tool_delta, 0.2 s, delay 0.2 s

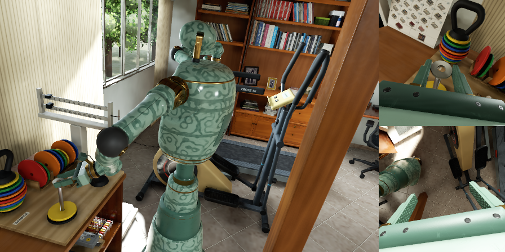R 214 388 1714, 0 100 0, 37 0 93, 110. L -441 657 795, -92 35 -19, -20 2 98, 43. Base. Camera 853, 5 41 91, 99 -12 0

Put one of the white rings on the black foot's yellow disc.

R500500500 L472500511500500500490 B500500500
